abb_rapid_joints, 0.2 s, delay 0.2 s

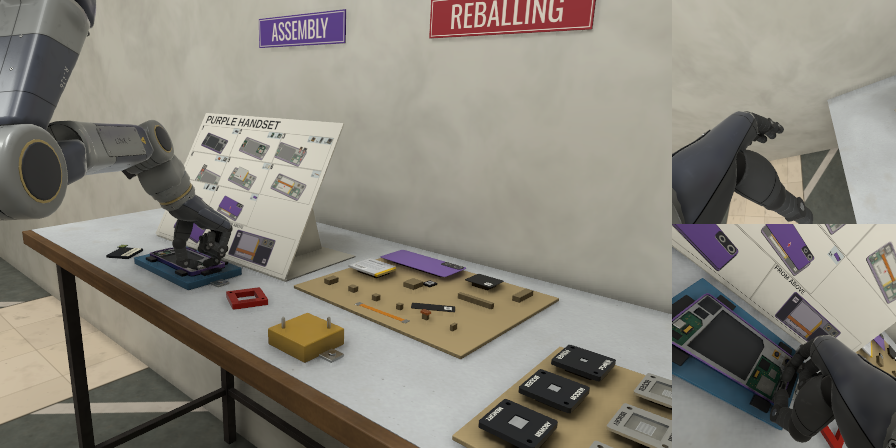R joints -25 -32 10 116 -18 -64 43, 291 -224 19, -13 -1 -99, 92 -37 -12, 4, tips 18 32 107, 19 59 108, 6 45 62, -10 42 56, -22 42 51. L joints 61 91 -54 101 75 -96 35, 493 279 445, 0 0 -100, -100 0 0, 96, tips 15 12 123, 21 -106 124, 4 -106 125, -13 -107 122, -28 -104 102. Torso joints 670. Base. Camera -424 -785 335, 89 38 -25, 40 -92 1
T_ROB_R: MoveAbsJ [-25.1,-32.0,9.6,116.4,-17.7,-63.8,43.2], vmax, fine, tool0;
T_ROB_R: g_MoveTo 4.4;
T_ROB_R: Set_thumb [17.8,32.5,106.8];
T_ROB_R: Set_index [18.5,58.9,108.3];
T_ROB_R: Set_middle [6.2,44.8,62.4];
T_ROB_R: Set_ring [-10.0,42.5,55.9];
T_ROB_R: Set_little [-21.9,42.0,50.5];
T_ROB_L: MoveAbsJ [60.5,91.1,-53.9,101.1,74.6,-96.0,34.9], vmax, fine, tool0;
T_ROB_L: g_MoveTo 96.0;
T_ROB_L: Set_thumb [15.1,12.0,123.1];
T_ROB_L: Set_index [21.1,-105.7,124.2];
T_ROB_L: Set_middle [4.0,-106.2,125.3];
T_ROB_L: Set_ring [-12.5,-106.9,121.5];
T_ROB_L: Set_little [-28.1,-104.4,102.2];
Set_torso [669.7];
Set_base [0.0,0.0,0.0];

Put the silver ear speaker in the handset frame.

T_ROB_R: MoveAbsJ [-24.9,-33.2,9.7,116.1,-18.2,-60.2,44.0], vmax, fine, tool0;
T_ROB_R: g_MoveTo 0.0;
T_ROB_R: Set_thumb [17.8,37.0,104.6];
T_ROB_R: Set_index [19.5,53.1,105.4];
T_ROB_R: Set_middle [6.2,45.0,63.2];
T_ROB_R: Set_ring [-10.5,42.0,56.6];
T_ROB_R: Set_little [-21.6,42.1,50.4];
